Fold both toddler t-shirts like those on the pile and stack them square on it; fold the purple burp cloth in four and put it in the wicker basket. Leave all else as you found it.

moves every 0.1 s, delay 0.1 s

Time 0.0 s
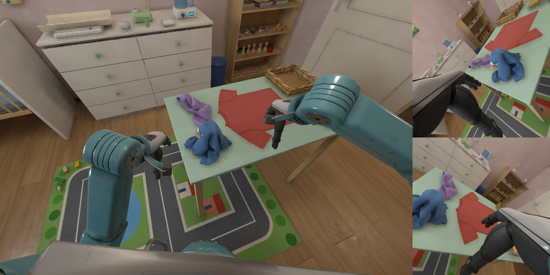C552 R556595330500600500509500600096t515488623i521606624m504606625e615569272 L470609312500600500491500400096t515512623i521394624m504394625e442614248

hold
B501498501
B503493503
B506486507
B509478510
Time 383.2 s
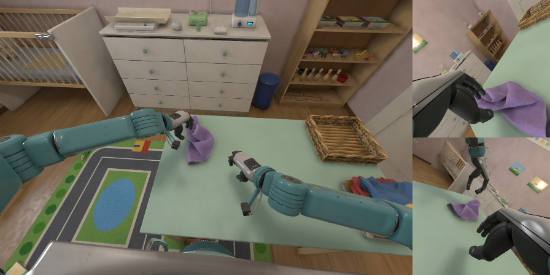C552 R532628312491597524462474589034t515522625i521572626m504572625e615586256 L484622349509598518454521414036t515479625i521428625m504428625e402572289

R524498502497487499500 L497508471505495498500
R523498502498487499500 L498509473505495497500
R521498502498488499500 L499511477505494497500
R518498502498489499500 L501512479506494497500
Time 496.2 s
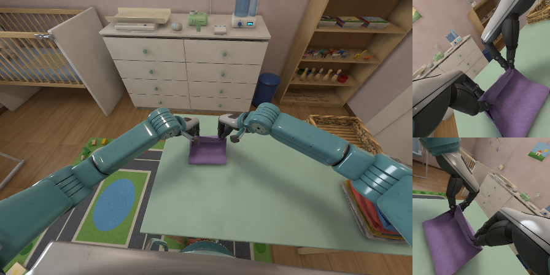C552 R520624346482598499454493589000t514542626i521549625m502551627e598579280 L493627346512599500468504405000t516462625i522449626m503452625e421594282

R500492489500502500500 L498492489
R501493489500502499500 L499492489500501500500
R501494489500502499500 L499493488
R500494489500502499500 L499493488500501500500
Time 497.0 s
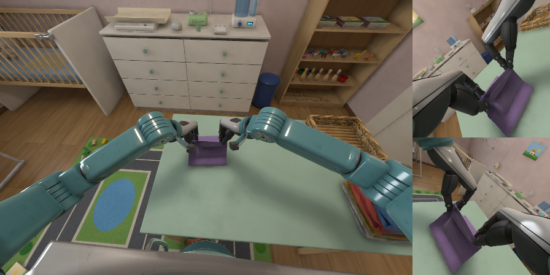C552 R520618336483599500460493591000t514542626i521549625m502551627e601579277 L493621336514599501466506406000t516462625i522449626m503452625e416594278

R500496487500502499500 L500496487
R500497488 L500496488500501500500
R500497489500501500500 L500497489
R501498492 L500498491500501500500
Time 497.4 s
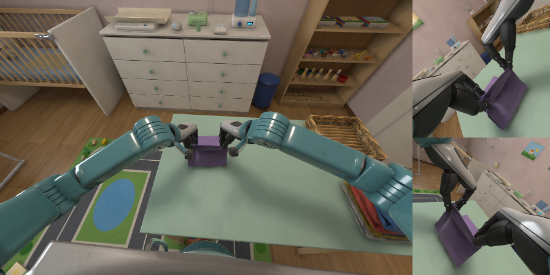C552 R521616331484599501462493592000t514543626i521550625m502551627e603580276 L492619330514599501465506407000t516462625i522449626m503452625e414595277

R500499494500501500500 L500499494
R500500497 L500499497
hold
hold
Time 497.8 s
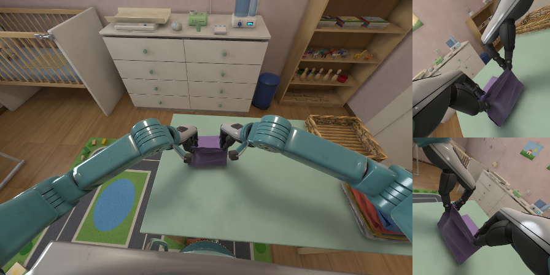C552 R521616329484599501463493593000t514543626i521550625m502551627e603581275 L493618328514599501464506407000t516462625i522449626m503452625e414595276

hold
R500500502 L500501502
R500501505499500499500 L500501504499500500500
R500502508498500499500 L500502507498500501500
R499503510498500499500 L500502509497500501500
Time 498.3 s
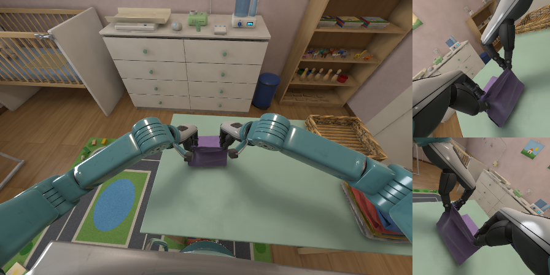C552 R521616330485599500463494593000t514543626i521550625m502551627e603580275 L493619329513599500464505407000t516462625i522449626m503452625e414595276

R499503512497499499500e495494509 L500503510497500501500
R499504514497499498500e494493510 L499504512497500501500
R500505514497500498500 L499505512496500501500
R500505514497500499500 L500505512496500502500
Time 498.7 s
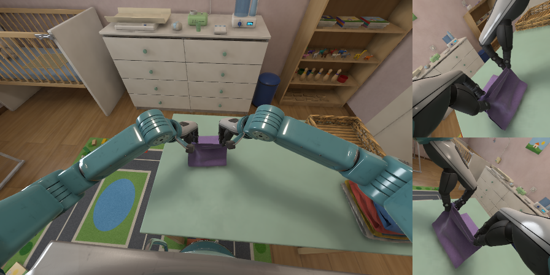C552 R520618335487599496462499592000t514543626i521550625m502551627e600578279 L492620334512599495464500407000t516462625i522449626m503452625e416594279

R499505513497499499500 L500505512497500502500
R500505513497500499500 L499506511497500501500
R500506513497500499500 L499506511496500501500
R500507512497499499500 L500506511496500502500
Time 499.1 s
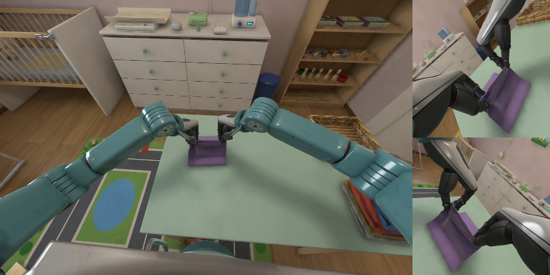C552 R520620340488599491462504592000t514543626i521550625m502551627e597577282 L492623338509599490464494407000t516462625i522449626m503452625e419593282

R500507512497499498500 L500506511496500502500
R500508512498500498500 L500507511496500501500
R500509512498500499500 L500508511496500501500
R500509512497500499500 L500508511496500502500
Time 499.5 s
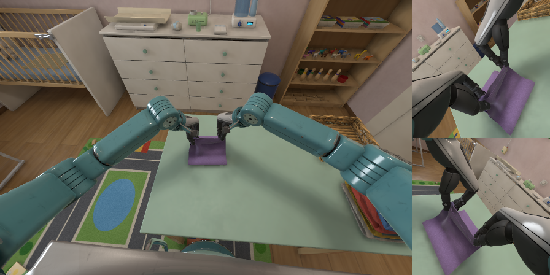C552 R520624346491599487461509592000t514543626i521550625m502551627e592576284 L492626343507598483464487407000t516462625i522449626m503452625e422591285

R500509512497500499500 L500509510496501502500
R500510511497499498500 L500509510496500501500
R500510510498499498500 L499509510496500501500
R500510510498500499500 L500509509496500502500
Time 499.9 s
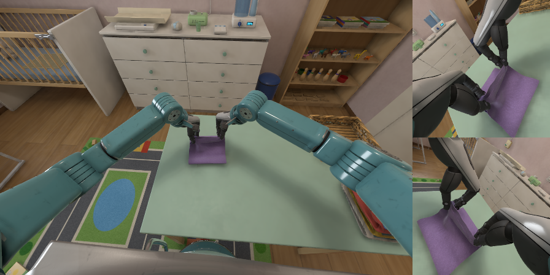C552 R520628350493598482460514591000t514543626i521550625m502551627e587576287 L492629347505597477465480409000t516462625i522449626m503452625e426590288

R500511510497500499500 L500510509497500502500
R500511509497500499500 L500510508497500501500
R500511508498500499500 L499510508496501501500
R500511508498499499500 L500510508496501502500
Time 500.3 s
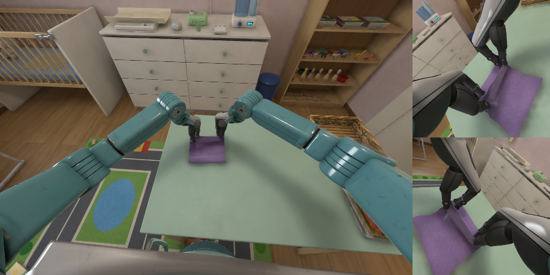C552 R520633354494597478461518590000t514543626i521550625m502551627e582576289 L492634351503596472465474410000t516462625i522449626m503452625e430589291

R501512508498499498500 L500510508496500502500
R500512508498500498500 L500510507497500501500
R499512507498500499500 L500511507497501501500
R500512507498500499500 L499512506496501502500
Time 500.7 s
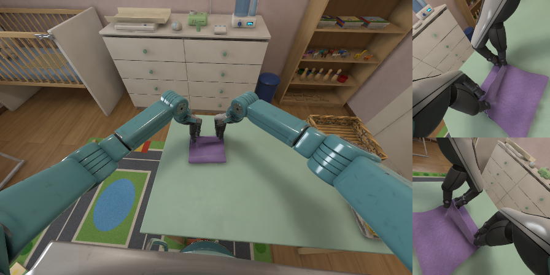C552 R520638357496597474460522589000t514543625i521550625m502551627e575575290 L492638354500594466464468412000t516462625i522449626m503452625e435587294

R500512506498500499500 L500510506497500501500
R500510505 L500509505497500501500
R500508503499500499500 L500507503
R500506502 L500504502499500501500
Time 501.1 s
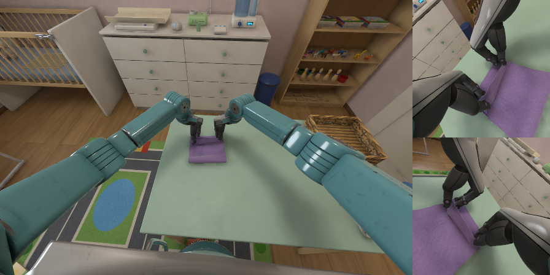C552 R520642359497596472460525588000t514543625i521550626m502551627e568575292 L492642356498592461465463414000t516462625i522449626m503452625e440585296

L500502501
hold
hold
R501501500503500501500i498481491 L500500500504500498500t502472488i496520491
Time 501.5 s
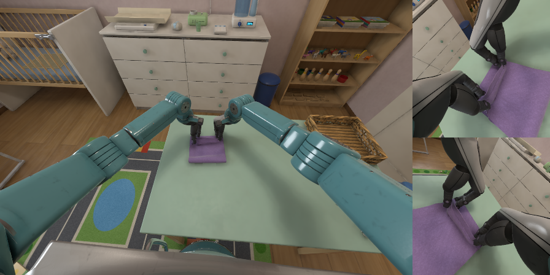C552 R520643360497596471460525588000t514543625i521550625m502551627e566574292 L492643356498592461465462414000t516462625i522449626m503452625e442584296

R500501501507501503500t503519492i499490495m502495496 L500500501508499497500t501482492i498511495m501500498
R500501501508501504500t501495499i500510501m500512500 L500499500510499496500t499501498i499493500m500486501e482508491
R500500500508501503500t501482500i501519501m501519500 L500499500510499496500t499514499i499481500m500478501
R500500500508501503500t501479499i500520500m501516499 L500500501510499496500t499518500i499479500m501482501
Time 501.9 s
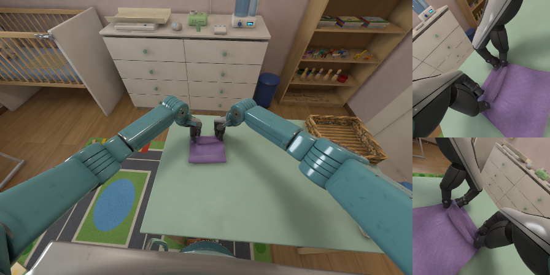C552 R520644361493598480461516591000t514542625i521554626m502556626e571577290 L492643357502596472465474410001t516462624i522446626m503445625e437587294

R499500500508501504500t500480499i500516499m502513498e516506495 L501500501510499497500i499483499m501486500
R500500501508501504500t500491499i499507499m501506499 L501500500509499497500t500507500i499493499m501494500
R500500501508501503500 L500500500509498496500
R499500501508501503500 L499500501510498496500
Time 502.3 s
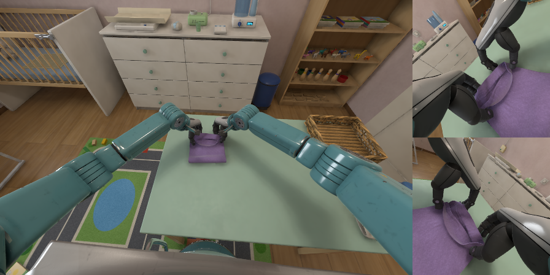C552 R519644361488599492462503592036t515521624i521572625m504572625e578580287 L493643357507599485465489407036t515479624i521427625m504428625e431591289

R499499501508501504500 L500500501510499496500
R500499501508501504500 L500499501510499497500
R501499501508502503500 L501498501510499497500
R500498501508502503500 L500499500510499496500
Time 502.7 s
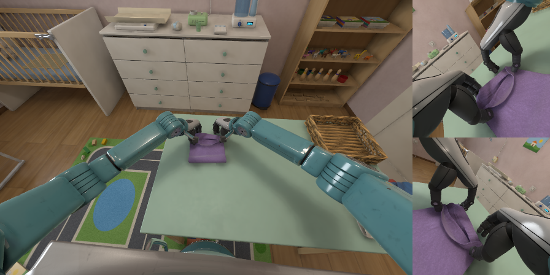C552 R519643362483599505463490592036t515521624i521572625m504572625e582583284 L493643359513599501467505406036t515479624i521427625m504428625e427594284

R500499500508501503500 L499499501509499496500
R500498501508501504500 L500498501509499497500
R500498501507501504500 L501498501509499497500
R500499500504500502500 L500499500506499498500
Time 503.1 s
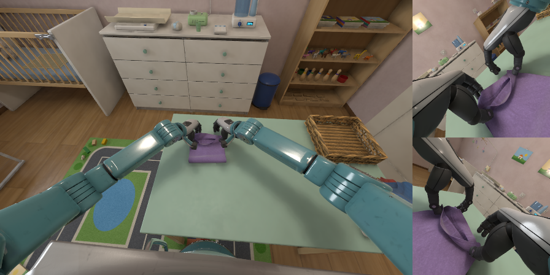C552 R519642363478596516466477591036t515521624i521572625m504572625e584587280 L493642359518597515469520407036t515479624i521427625m504428625e425598279

hold
hold
hold
L501501501
R498500500501500500500 L502501502501500499500
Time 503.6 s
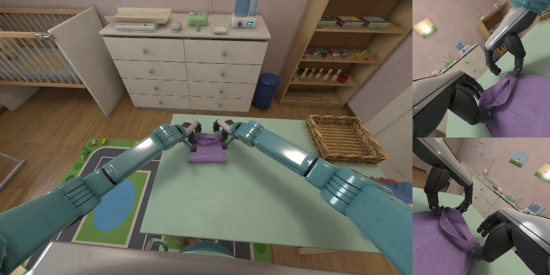C552 R519642363477596519466474591036t515521624i521572625m504572625e585589278 L493642360519596519470524408036t515479624i521427625m504428625e425599277

R497500501502500501500 L504500503502500499500
R497500501502499501500 L504500504502499499500
R497500500502499501500 L504500506502499499500
R496499500503499501500 L504501507502500500500
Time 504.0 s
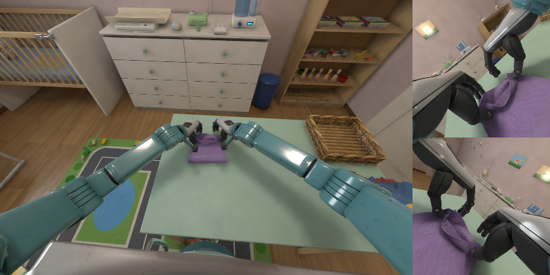C552 R518642363477595520466472590036t515521624i521572625m504572625e584589278 L495642361520596521471526408036t515479624i521427625m504428625e426600277

R495499501503499501500 L503500507502500500500
R496500501502499501500 L503500507502500499500
R497500501502498501500 L502500508502500499500
R497500501502498501500 L501500509
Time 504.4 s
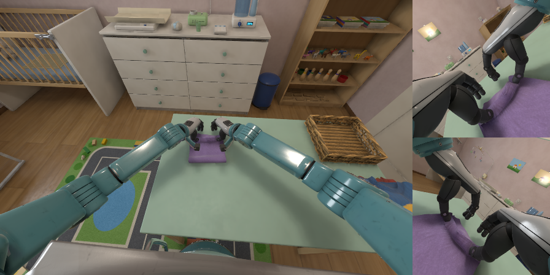C552 R516642364475594524465469588036t515521624i521572625m504572625e583590277 L496642364521595523471529409036t515479624i521427625m504428625e429600278

R498500501 L501499509
R497500501 L501500509
R497500502501500500500 L501500509501500500500
R498500502 L500500509
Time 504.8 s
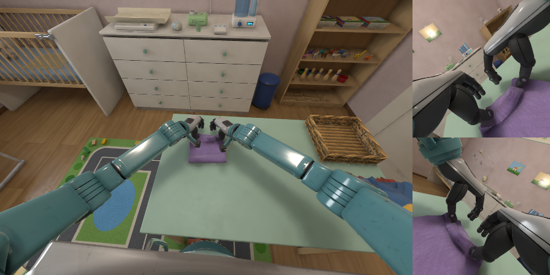C552 R515642364474593525464467587036t515521624i521572625m504572625e583590278 L496642368521595524471530409036t515479624i521427625m504428625e430598280

R498501502 L499500508
R498500502 L500500507
R498500503 L499498506
R498500503 L499495505
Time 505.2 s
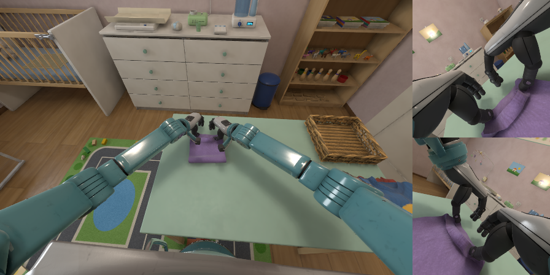C552 R514642365474593526464466587036t515521624i521572625m504572625e581590278 L496642372521595525471530409036t515479624i521427625m504428625e432597282

R498500503 L497494504
L497494503
R499500502 L498494502
L499496501
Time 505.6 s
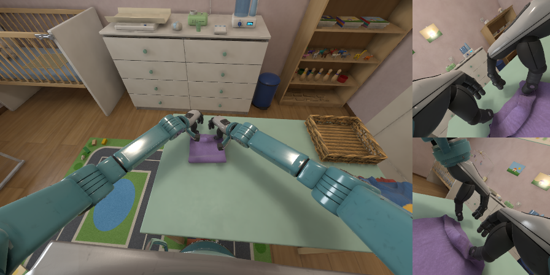C552 R513642366474593526464466587036t515521624i521572625m504572625e580590279 L496640373521594525471530409036t515479624i521427625m504428625e432596284

R500500501 L499498501
hold
hold
hold
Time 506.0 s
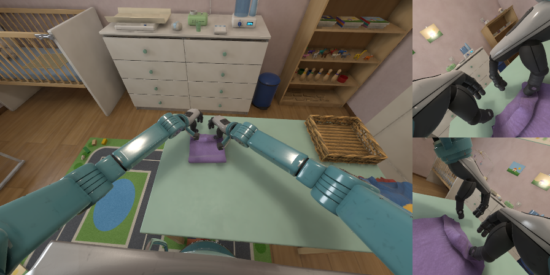C552 R513642367474593526464466587036t515521624i521572625m504572625e580589279 L495638374521594525471531409036t515479624i521427625m504428625e431596284

R500499501t500506500i500495500m500494500 L498497500
R500499503t500511500i500489500m500488500 L495494500
R500498504t500509500i500491500m500492500 L493491500
R500498504t500507499i500496499m500498499 L491490499
R500497503t500499500i500498500m500498500 L488488499
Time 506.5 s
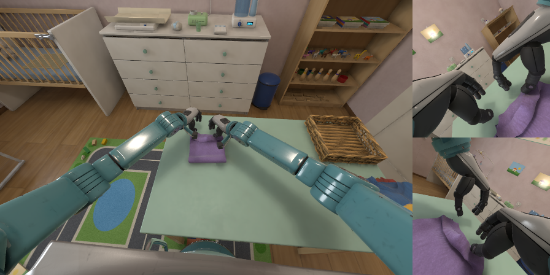C552 R513641368474593526464466587019t515530624i521564625m504563626e579589280 L493636374521595525471530409036t515479624i521427625m504428625e429595284

R499497503t500502500i500497500m500497500 L487488498
R499497502499501500500t500500501i500499500m500499500 L487490498499500500500e484493501
R499497500498502499500t501510497i500495498m500497498 L487493497499501500500
R498496498497503498500t500501500i500499500m500499500 L486494494499503500500
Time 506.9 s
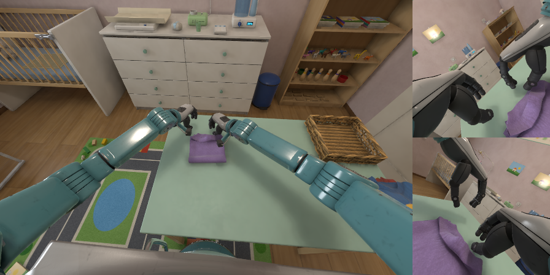C552 R513640369474593525464466587015t515532624i521561625m504561625e579588281 L488631373521595525471530409036t515479624i521427625m504428625e423593284

R497496495496504497500t500505499i500498500m500498500 L485495491498503501500
R497496493496504497500t501510497i500493498m500496499 L485496489498503501500
R497496492497504497500t499498501i500501501m500500501 L486497488498504500500
R496496491497504497500m500501501 L486497486498504500500
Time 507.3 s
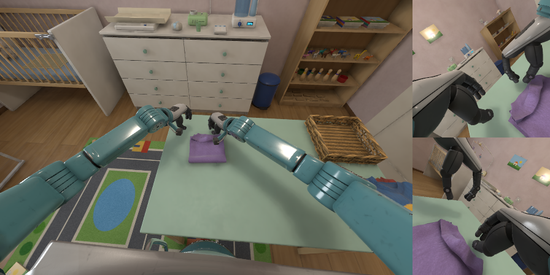C552 R512639367478595522468472591005t516538623i521558624m504559625e578588281 L482629370521595522467528410036t515479624i521427625m504428625e415591283

R495496490496504497500 L486497485498503501500
R495497490496504497500t500497501e498499502 L487498484498503501500
R495498491496504497500 L488498483498503501500
R495498492496504497500 L488499484498503501500
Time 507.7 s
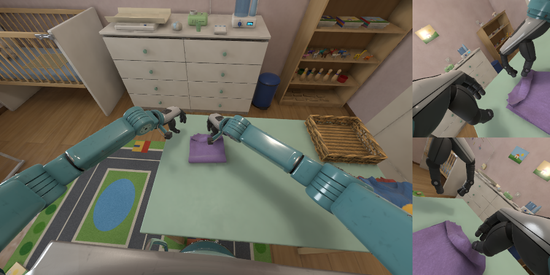C552 R510637363484597518472478594011t515534624i521560626m504560626e577589281 L476628363521596518463525411036t515479624i521427625m504428625e407588279

R495498493496504498500 L489499484499503500500
R495500495496504498500 L491500484499503500500
R494502495496505497500 L491500484
R492502495497505497500 L491500484499502501500
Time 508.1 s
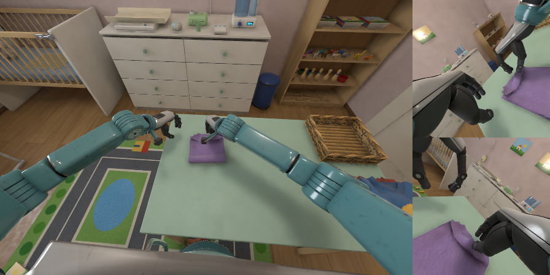C552 R509637360488598513478485596011t515534624i521560626m504560626e574589281 L471627356521596516458524412036t515479624i521427625m504428625e400586275

R492503495497505498500 L491500484498502501500
R492504496496505498500 L492500483
R492505497496505498500 L493501483499502500500
R491505497497504498500 L494500484499502500500
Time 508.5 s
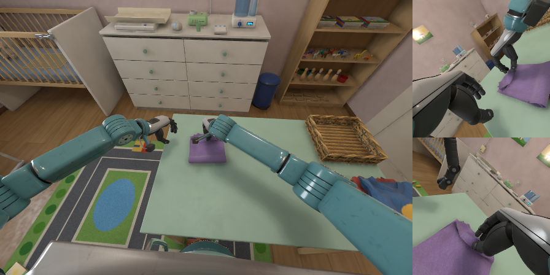C552 R505638357493599508485491598011t515534624i521560626m504560626e569589282 L467627349520597514456522413036t515479624i521427625m504428625e394584270

R492505497497504498500 L495500485
R494504498497503498500 L497500489499501500500
R496503499 L498500493
R498501499 L499500496
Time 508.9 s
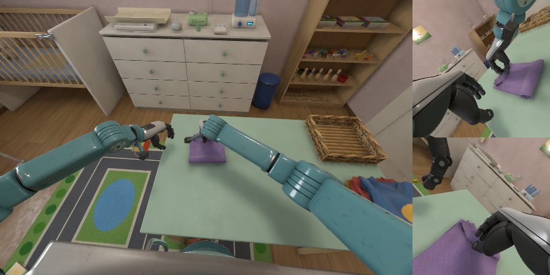C552 R502640356496600504490496599011t515534624i521560626m504560626e563588282 L465627342521597512454521413036t515479624i521427625m504428625e390582266

R499500499500501500500
R500500500
R500500500500500500500
hold
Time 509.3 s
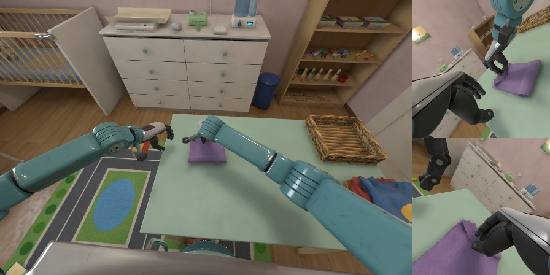C552 R502640356496600503491496600011t515534624i521560626m504560626e562588282 L465627341521597512454521414036t515479624i521427625m504428625e390582266

R500501500
R500503501
R499505501
R499506501
